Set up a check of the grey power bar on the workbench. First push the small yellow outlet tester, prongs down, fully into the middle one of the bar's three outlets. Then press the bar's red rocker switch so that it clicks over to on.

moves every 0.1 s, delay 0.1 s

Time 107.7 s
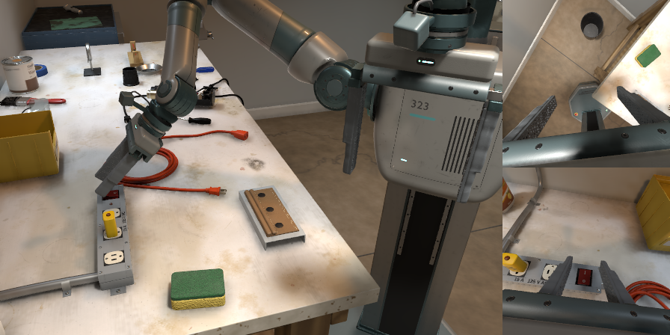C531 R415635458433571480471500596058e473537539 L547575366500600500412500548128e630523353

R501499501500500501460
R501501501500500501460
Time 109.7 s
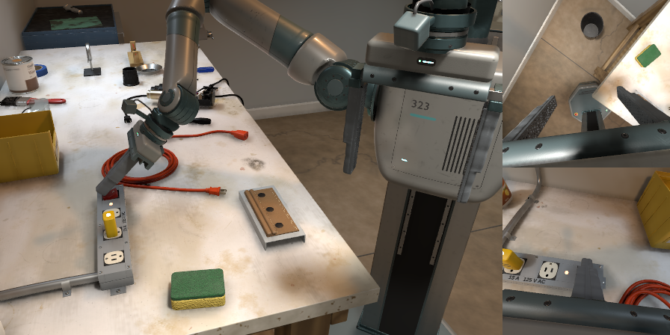C531 R415640458431570479471500596000e470542540 L547575366500600500412500548128e630523353

R501494501
R501485501
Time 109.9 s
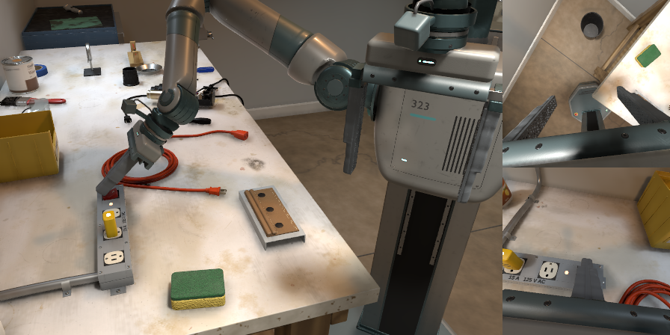C531 R415640459432570479471500596000e470541540 L547575366500600500412500548128e630523353

R501481500
hold
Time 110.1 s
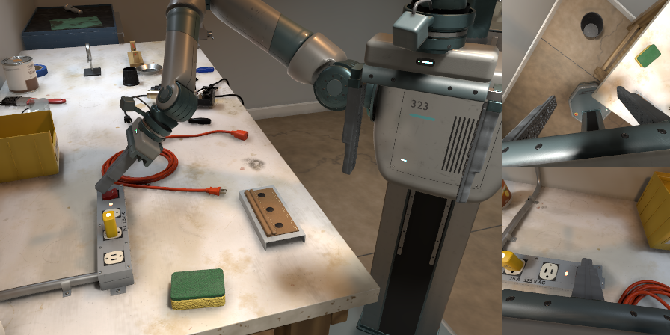C531 R415636459432570480471500596000e472538540 L547575366500600500412500548128e630523353

R502493500
hold
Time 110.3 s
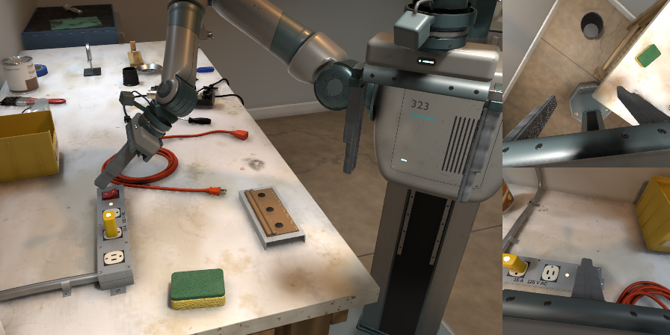C531 R415635458432571480471500596000e473537540 L548575366500600500412500548128e630523353

hold
R502496501500500500540
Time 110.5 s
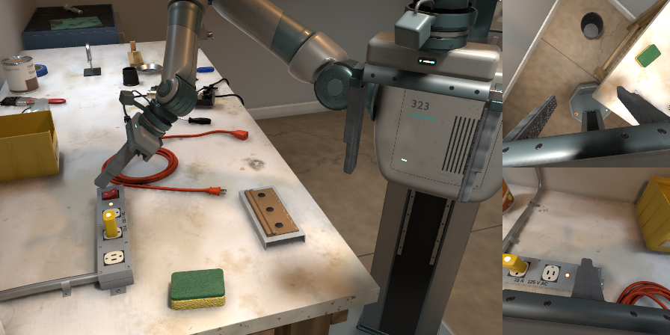C531 R415635458432571479471500596000e473537540 L547575366500600500412500548128e630523353

R504484502501500499540
R507470503502500497540
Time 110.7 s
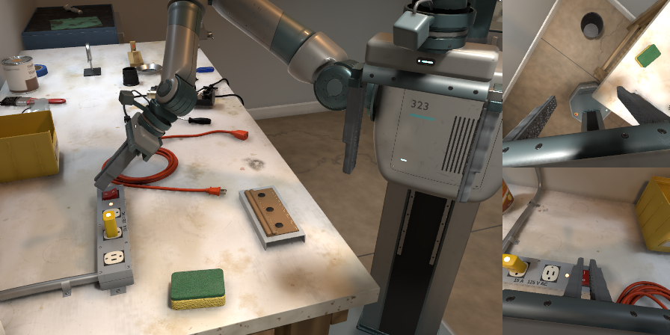C531 R415634459432571480471500596040e474535540 L547575366500600500412500548128e630523353

R515457505503500493540
R523451507504500489540
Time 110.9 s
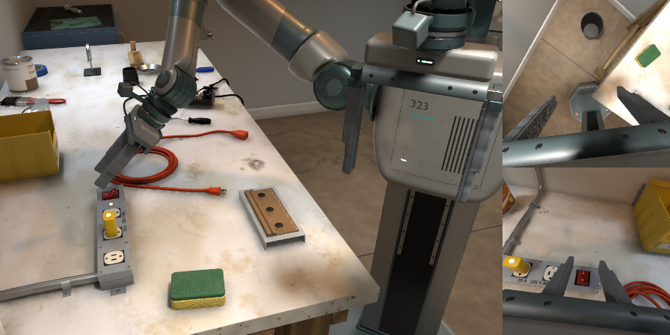C531 R417627459435573481471499596081e479527539 L547575366500600500412500548128e630523353

R529453508504500486540e552434480
R532459508504500484535e542456493
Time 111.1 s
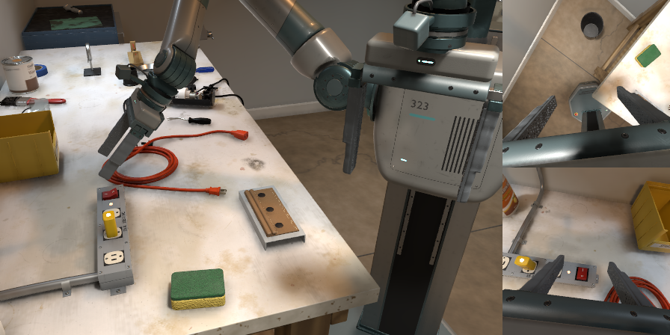C531 R420621461439577483472499596107e483521537 L547575366500600500412500548128e630523353

R530468508504500484500e525484510
R527477507503500485500e509505521
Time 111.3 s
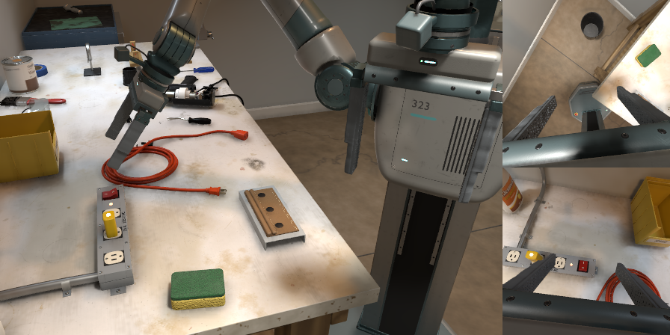C531 R427612462448584485472499596127e494510537 L548575366500600500412500548128e630523353

R520486506502500489500e501511518
Re498509510
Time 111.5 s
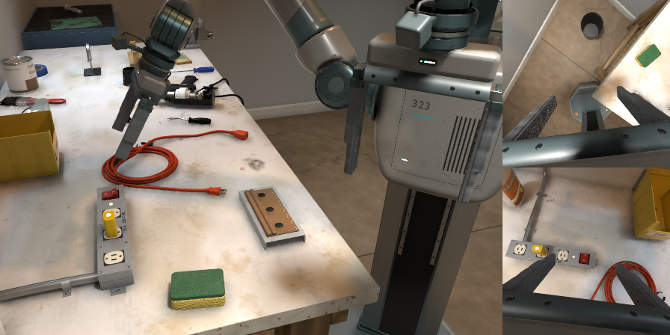C531 R430610463455588486471500596127e495512541 L547575366500600500412500548128e630523353

R506496501501500498500
hold
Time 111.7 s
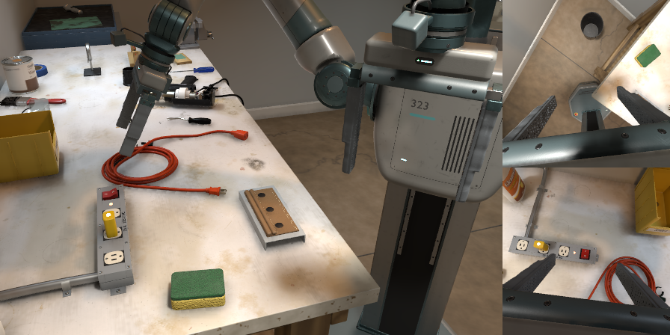C531 R431609464456589487471500596127e495513541 L547575367500600500412500548128e630523353

hold
hold
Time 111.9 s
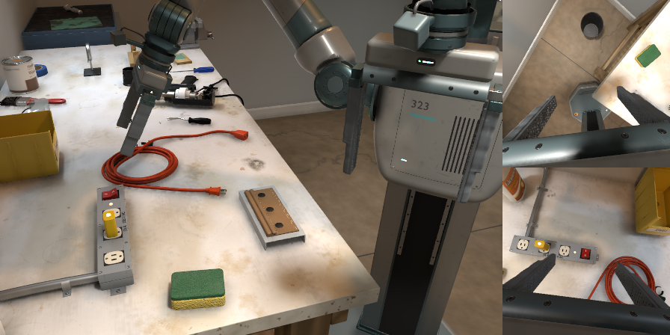C531 R431609463457589487471500596127e495513542 L547575366500600500412500548128e630523353

hold
hold
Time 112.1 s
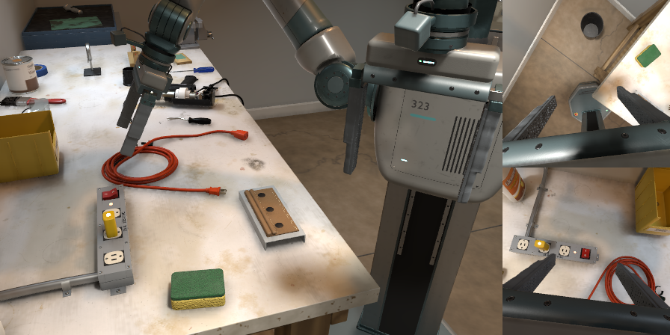C531 R431609463457589487471500596127e495513541 L547575366500600500412500548128e630523353

hold
hold
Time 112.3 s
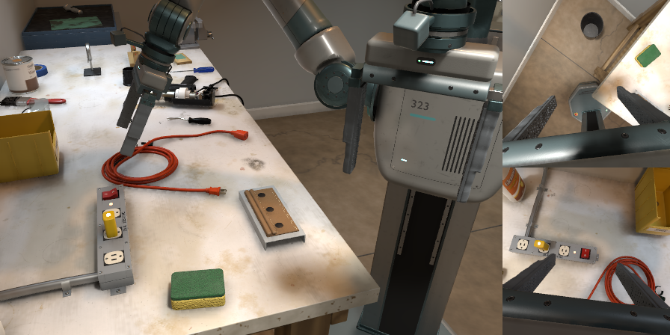C531 R431609463457589487471500596127e495513542 L547575366500600500412500548128e630523353

R502499501
hold
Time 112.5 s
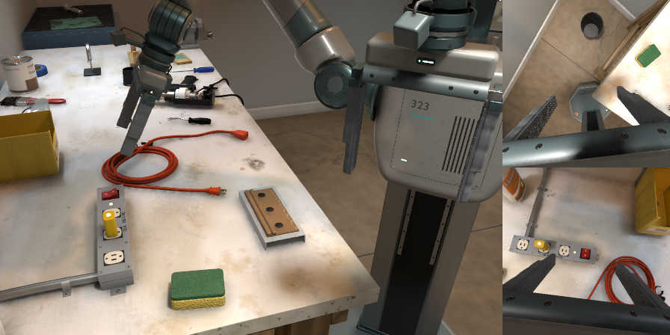C531 R431609463457589487471500596127e495513542 L547575366500600500412500548128e630523353

hold
hold
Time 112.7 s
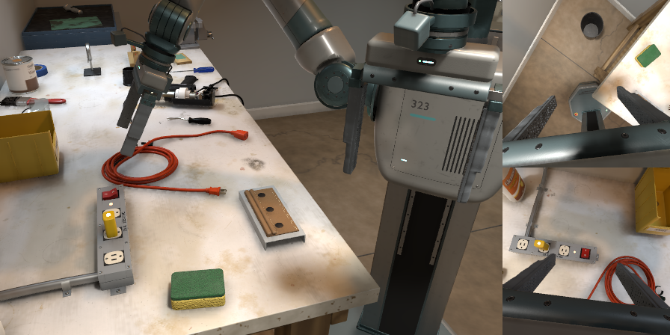C531 R431609463457589487471500596127e495513542 L547575366500600500412500548128e630523353

hold
hold
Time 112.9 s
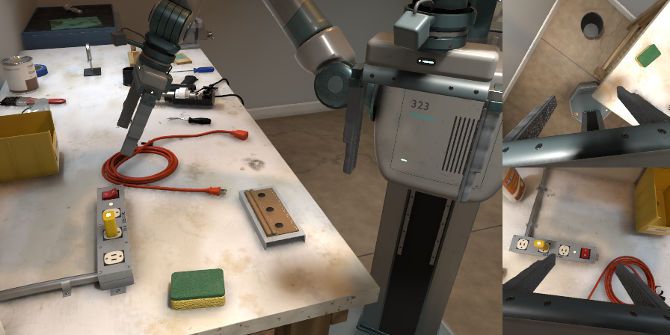C531 R431609464457589487471500596127e495513542 L547575366500600500412500548128e630523353

done
